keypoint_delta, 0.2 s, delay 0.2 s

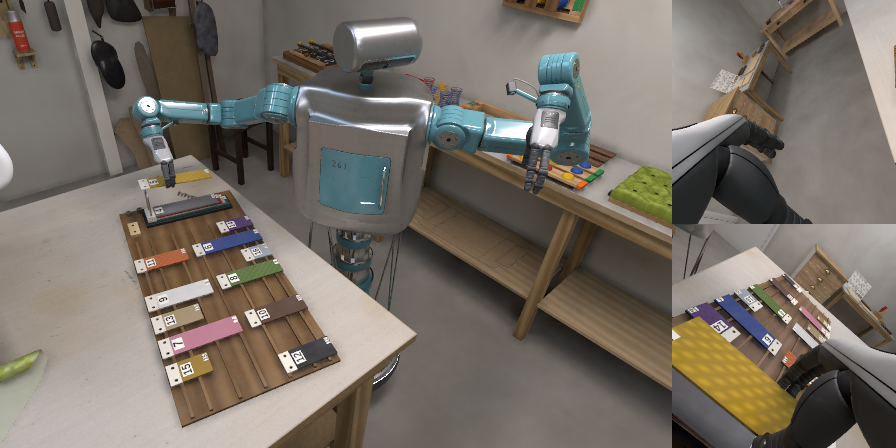R -490 787 1278, 0 100 0, 48 0 -88, 52, tips 14 9 124, 20 76 125, 4 77 125. L 447 487 884, 0 100 0, 23 0 97, 96, tips 15 12 123, 21 -106 124, 4 -106 125. Base. Camera 937, 3 59 81, 100 -5 0

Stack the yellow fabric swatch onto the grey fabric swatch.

R501527498508499487493499513t501528495i500482496m500490498 L500500500
